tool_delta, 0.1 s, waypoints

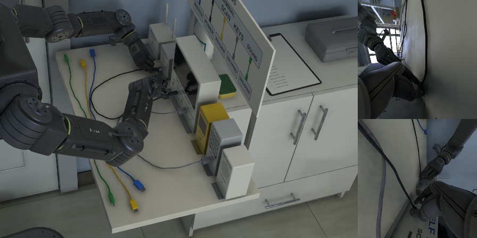R 79 1369 1444, 67 71 23, -33 0 94, 5, tips 13 27 104, 13 53 105, 6 37 62, -8 34 55, -18 32 50. L 29 1402 1607, 70 71 8, -11 0 99, 3, tips 13 -29 105, 13 -52 107, 5 -37 62, -8 -33 55, -18 -32 50. Base. Camera 2263, 6 72 70, 100 -9 0

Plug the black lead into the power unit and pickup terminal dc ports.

R500500500500500500496t499505500i500495500m500500500r500500499l500500500 L496501489499501500497t501491497i503514495m500500498r500500498l500500498 B500500500
